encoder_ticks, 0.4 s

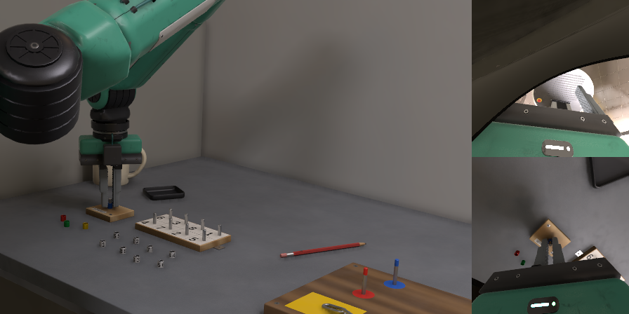R joints -52 134 21 104 111 -49 34, 550 -397 891, -1 -1 -100, -1 -100 1, 9. L joints 8 34 -41 129 32 -108 55, 350 178 737, 0 0 -100, 0 -100 0, 110. Torso joints 621. Camera -870 -230 1325, 93 -27 -23, -26 -96 5
1457,3568,2288,3230,3312,1487,2438,9,2140,2436,1581,3512,2417,818,2669,110,621

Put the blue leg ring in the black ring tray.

1488,3561,2290,3237,3324,1459,2430,8,2140,2436,1581,3512,2417,818,2669,110,621
